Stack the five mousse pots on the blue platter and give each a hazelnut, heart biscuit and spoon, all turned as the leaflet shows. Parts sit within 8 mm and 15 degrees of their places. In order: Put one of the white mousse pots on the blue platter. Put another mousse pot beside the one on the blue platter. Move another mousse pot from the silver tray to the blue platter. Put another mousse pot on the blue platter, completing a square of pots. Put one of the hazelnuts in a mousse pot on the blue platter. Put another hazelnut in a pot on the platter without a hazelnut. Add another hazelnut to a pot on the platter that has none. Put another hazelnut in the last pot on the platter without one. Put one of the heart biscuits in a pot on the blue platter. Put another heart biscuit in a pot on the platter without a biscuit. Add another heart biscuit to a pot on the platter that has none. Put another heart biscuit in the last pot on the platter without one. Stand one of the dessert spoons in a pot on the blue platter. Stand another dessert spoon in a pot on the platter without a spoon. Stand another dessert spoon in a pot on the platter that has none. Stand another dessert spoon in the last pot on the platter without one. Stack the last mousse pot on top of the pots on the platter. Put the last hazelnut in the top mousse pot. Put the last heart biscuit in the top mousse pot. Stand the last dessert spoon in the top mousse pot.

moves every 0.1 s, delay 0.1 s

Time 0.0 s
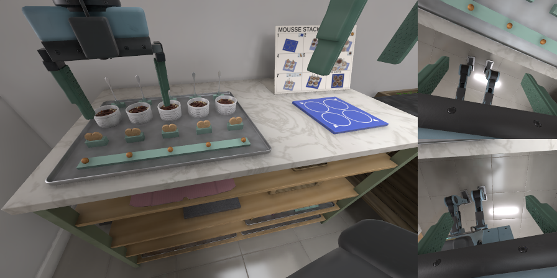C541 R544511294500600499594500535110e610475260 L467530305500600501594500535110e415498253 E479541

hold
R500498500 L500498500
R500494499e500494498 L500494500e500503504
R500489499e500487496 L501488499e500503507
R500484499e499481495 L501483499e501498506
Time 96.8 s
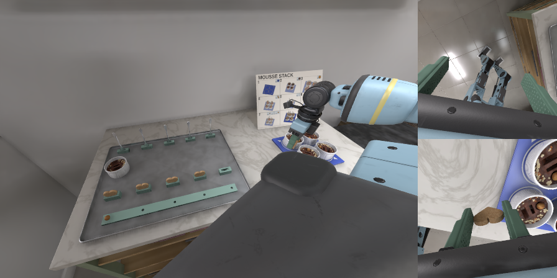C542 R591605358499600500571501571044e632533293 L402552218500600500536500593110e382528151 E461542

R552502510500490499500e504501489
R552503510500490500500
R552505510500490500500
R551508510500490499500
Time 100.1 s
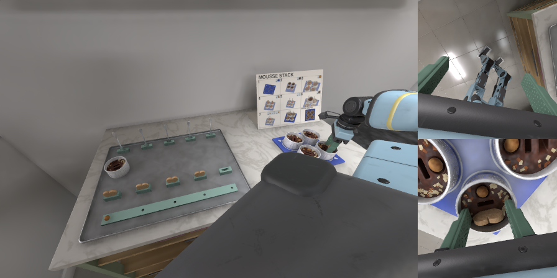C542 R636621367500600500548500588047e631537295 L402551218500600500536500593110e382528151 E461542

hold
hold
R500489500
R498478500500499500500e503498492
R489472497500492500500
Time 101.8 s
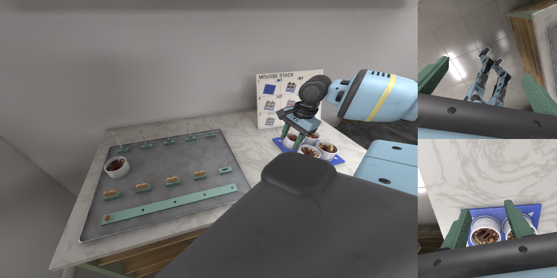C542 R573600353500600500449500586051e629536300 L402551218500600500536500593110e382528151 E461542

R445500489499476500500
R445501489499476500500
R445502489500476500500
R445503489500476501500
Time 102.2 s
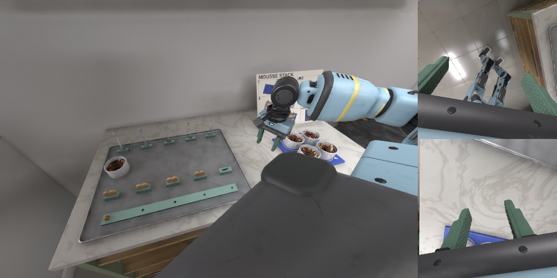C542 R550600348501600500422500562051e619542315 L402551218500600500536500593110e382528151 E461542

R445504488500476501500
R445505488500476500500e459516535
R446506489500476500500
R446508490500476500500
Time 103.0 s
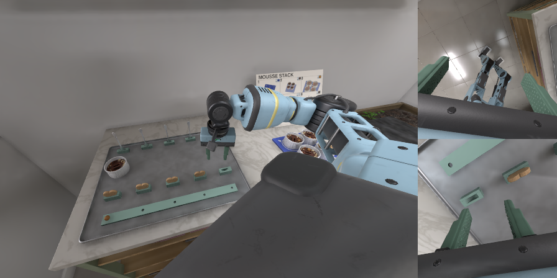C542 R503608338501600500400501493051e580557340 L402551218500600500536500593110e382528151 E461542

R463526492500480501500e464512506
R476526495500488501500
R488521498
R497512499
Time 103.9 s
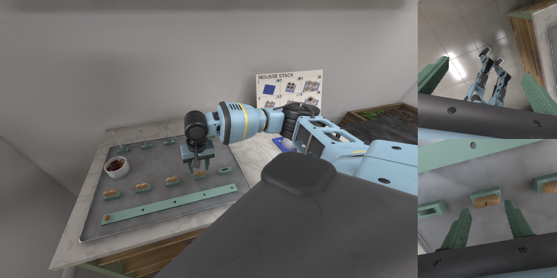C542 R491619336500600500403500474051e568563341 L402551218500600500536500593110e382528151 E461542

R500515501
R500514501500499500500
R500510500
R500506500
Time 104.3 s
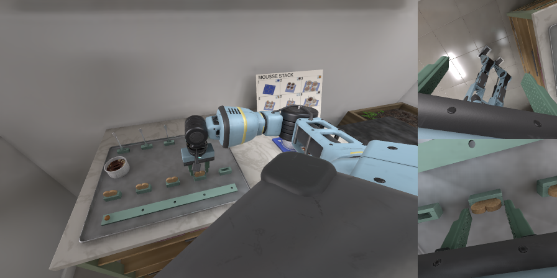C542 R491625336500600500404500473051e568565341 L402551218500600500536500593110e382528151 E461542

hold
hold
R500500500500500500492
hold
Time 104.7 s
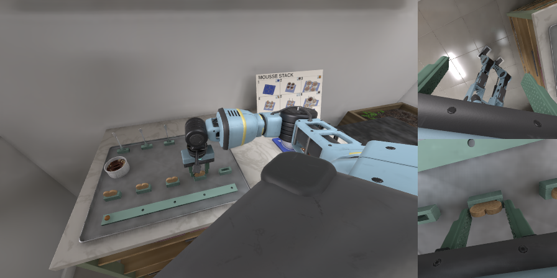C542 R491626336500600500404500473051e568566341 L402551218500600500536500593110e382528151 E461542

hold
R500500500500500500497
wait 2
R500489500500500500496
R502478500500502500508
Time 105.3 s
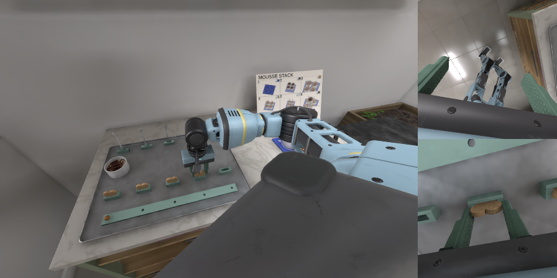C542 R491625336500600500404500473044e568565341 L402551218500600500536500593110e382528151 E461542

R509473504500512500500
R519475508500523500500
R531478512500531500500
R538482515500534500500
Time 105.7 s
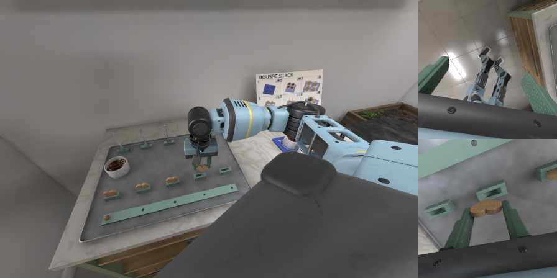C542 R497614339500600500400500497044e577560340 L402551218500600500536500593110e382528151 E461542

R541486517500534500500
R542489517500534500500
R543491516500534500500
R543492517500534500500
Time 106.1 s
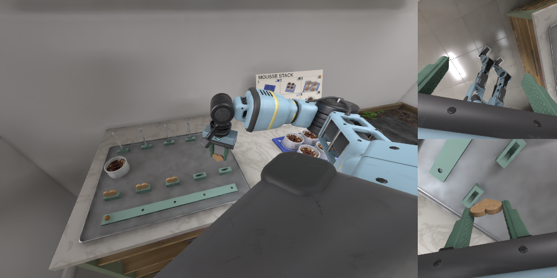C542 R515608346500600500412500547044e594555334 L402551218500600500536500593110e382528151 E461542

R543493517500535500500
R543493518500535500500
R544495517500534500500
R544496517500534500500
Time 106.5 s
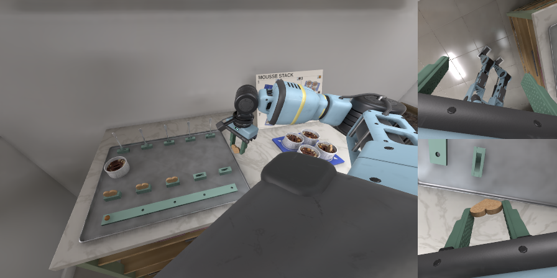C542 R534606354500600500448500585044e608549325 L402551218500600500536500593110e382528151 E461542

R544496517500534500500
R543496517500534500500
R543497517500534500500
R543497518500535500500
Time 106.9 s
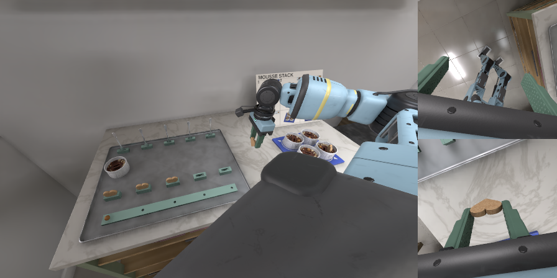C542 R553604361500600500498500600044e618543316 L402551218500600500536500593110e382528151 E461542

R544498517500534499500e513493485
R544499517500534500500e512496485
R543499517501534500500
R543499517501534500500
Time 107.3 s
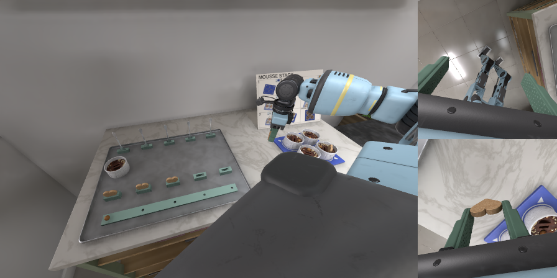C542 R572603369500600500549500587044e623540310 L402551218500600500536500593110e382528150 E461542

R544501517500534500500
R544501517500535500500
R543502517500535500500
R543503517500534500500
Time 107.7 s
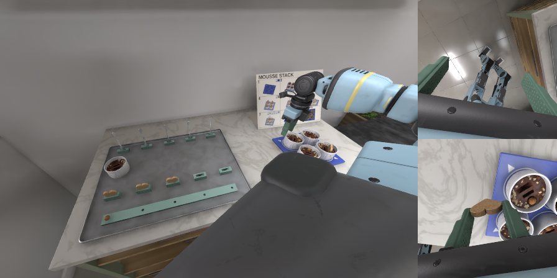C542 R591603376500600500586500550044e625538307 L402551218500600500536500593110e382528151 E461542

R543504517500534499500
R543505517501534499500
R543506517501534500500
R542508516501534500500
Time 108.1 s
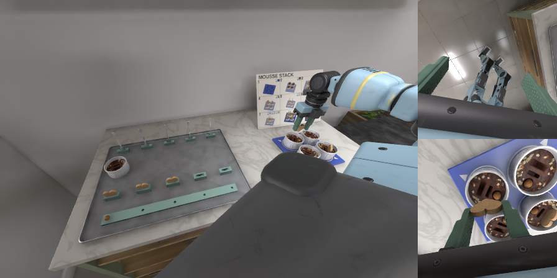C542 R610605384500600500600500501044e623539309 L402551218500600500536500593110e382528150 E461542

R540512515500533500500
R535515514500530499500
R525517510500518499500
R514516506
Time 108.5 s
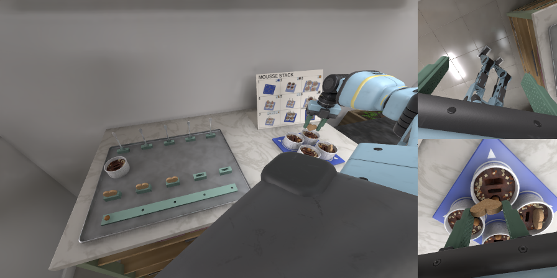C542 R626611390500600499589500455044e619543315 L402551218500600500536500593110e382528150 E461542

R506510503
R501503501501500500500
hold
hold
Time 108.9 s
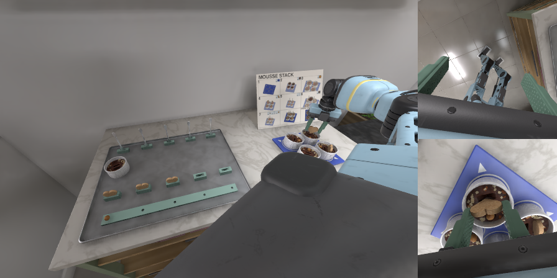C542 R629614392500600500589500453044e618544316 L402551218500600500536500593110e382528151 E461542

R500502501
R500503501
R500504501
R500504500
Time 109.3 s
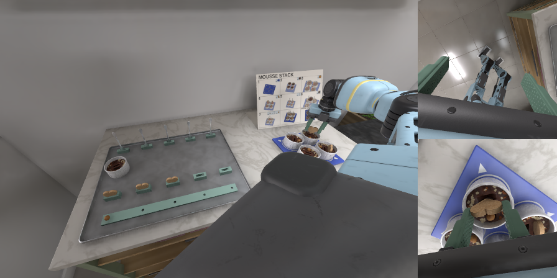C542 R629615392500600500589500454044e617545317 L402551218500600500536500593110e382528150 E461542

R500505500
R500506500
R500506500
R499504500
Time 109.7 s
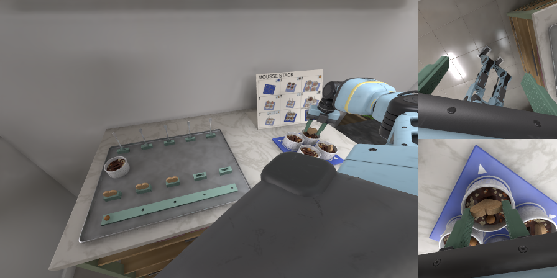C542 R629618392500600500589500454044e617545317 L402551218500600500536500593110e382528151 E461542

hold
R500500500
hold
hold
R500503500
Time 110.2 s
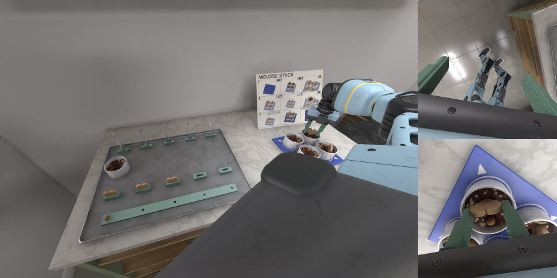C542 R629618392500600500589500454044e617545317 L402551218500600500536500593110e382528151 E461542

R500505500
R500505500
R500504500
R500503500
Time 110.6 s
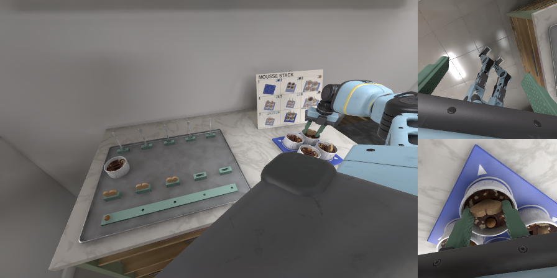C542 R629620392500600500589500454044e617546318 L402551218500600500536500593110e382528151 E461542

R500501500500500500510
R500500500500500500503
hold
hold
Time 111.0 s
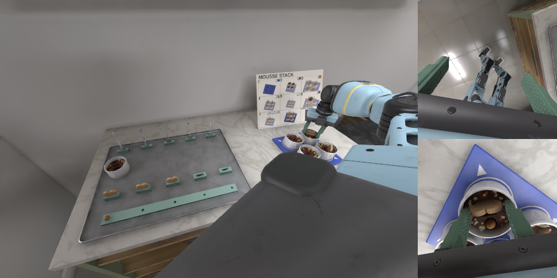C542 R629621392500600500589500454047e616546318 L402551218500600500536500593110e382528151 E461542

hold
hold
R500489500
R499478500
R492471497500499500500
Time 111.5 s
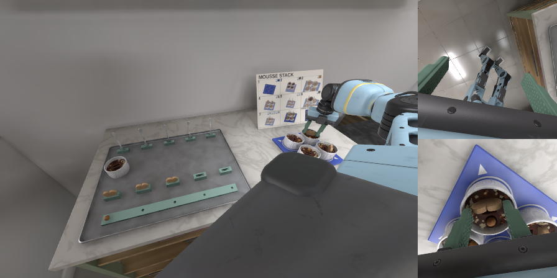C542 R628616392500600500589500454047e617545317 L402551218500600500536500593110e382528150 E461542

R481471495499497500500
R468474493499495500500
R457479490500494500504e510495489
R451484488500493500500
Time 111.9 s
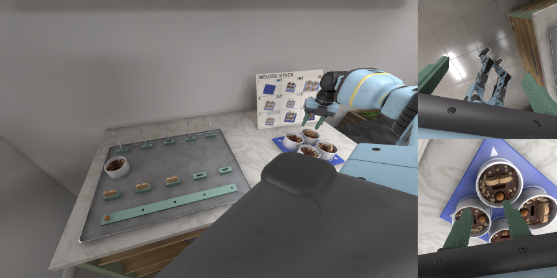C542 R615605389501600500592499460048e621541312 L402551218500600500536500593110e382528151 E461542

R450488488500493501500
R450491487499494501500
R449493486499494501500
R448495485499493500500
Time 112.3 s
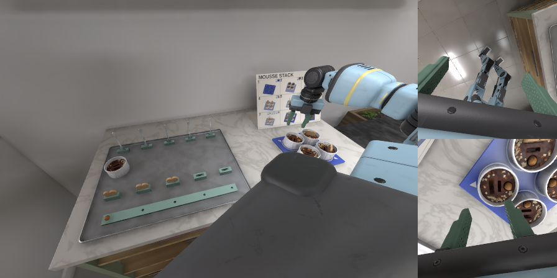C542 R593600383500600500595500469051e622540311 L402551218500600500536500593110e382528151 E461542

R448496485500494500500
R449497485500494501500
R449498485500493501500
R450499484499494500500
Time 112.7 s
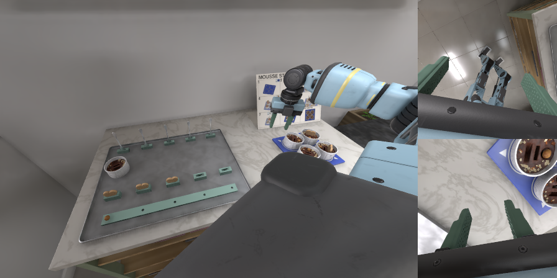C542 R571598376500600500598500479051e619542315 L402551218500600500536500593110e382528151 E461542

R449499483499494500500
R449500482500493501500
R450501482500493501500
R450502482500494500500
